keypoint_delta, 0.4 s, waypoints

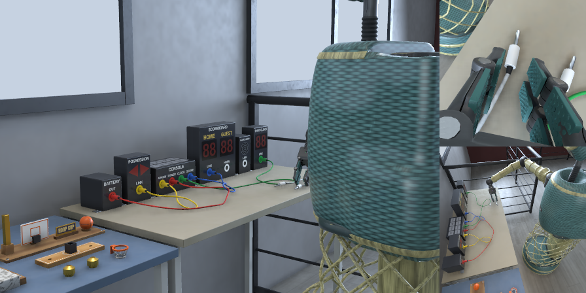R 330 484 2262, -34 69 -64, -88 0 48, 30. Base. Camera 515, 0 15 99, 100 0 0

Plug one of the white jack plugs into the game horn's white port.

R487500467493501505509501496 B500500500
